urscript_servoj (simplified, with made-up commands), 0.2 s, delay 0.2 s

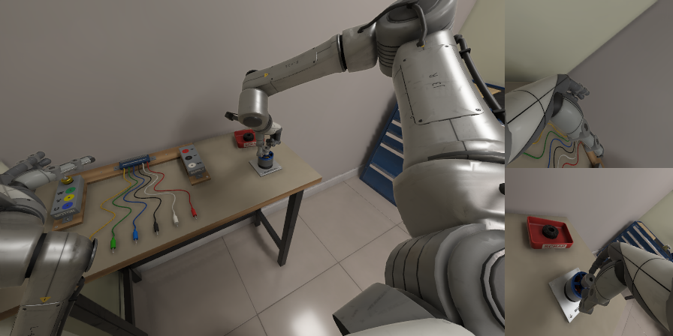R joints 105 65 -115 97 -106 76 -65, 634 -350 74, 0 0 -100, 49 -87 0, 20, tips 15 25 122, 17 76 124, 7 47 80, -11 43 71. L joints 25 22 -26 138 -17 -84 132, 616 172 238, 81 -58 -8, -57 -81 15, 104, tips 9 10 133, 25 -112 135, 7 -113 135, -11 -113 131. Torso joints 624. Base. Head -27 41. Camera 130 -38 510, 67 -34 -66, -45 -89 0
right: servoj([1.8353, 1.1311, -2.0096, 1.6880, -1.8427, 1.3207, -1.1335])
right: rq_move(205)
right: set_thumb([0.015, 0.025, 0.122])
right: set_index([0.017, 0.076, 0.124])
right: set_middle([0.007, 0.047, 0.080])
right: set_ring([-0.011, 0.043, 0.071])
left: servoj([0.4432, 0.3867, -0.4497, 2.4024, -0.2970, -1.4604, 2.3053])
left: rq_move(0)
left: set_thumb([0.009, 0.010, 0.133])
left: set_index([0.025, -0.112, 0.135])
left: set_middle([0.007, -0.113, 0.135])
left: set_ring([-0.011, -0.113, 0.131])
set_torso([0.624])
set_base([0.000, 0.000, 0.0000])
set_head([-0.4707, 0.7190])

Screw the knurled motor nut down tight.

right: servoj([1.8268, 1.3542, -2.0278, 1.8035, -1.9421, 0.8035, -1.8657])
right: rq_move(204)
right: set_thumb([0.015, 0.024, 0.122])
right: set_middle([0.007, 0.047, 0.079])
left: servoj([0.4468, 0.3861, -0.4495, 2.4020, -0.2962, -1.4648, 2.3047])
set_torso([0.623])
